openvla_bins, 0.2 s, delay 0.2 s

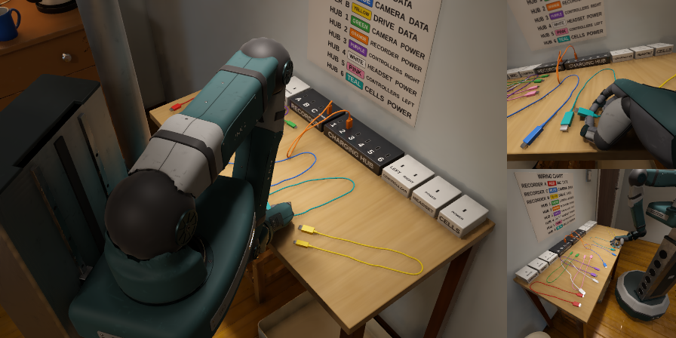R 35 98 1209, -21 -5 98, 95 -26 19, 1, tips 18 35 106, 18 58 108, 6 44 62. Base. Camera 897, -5 -73 -68

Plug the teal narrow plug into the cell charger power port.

128 129 128 105 125 112 0 127 124 129 127 134 129 128 126 132 128 128 128
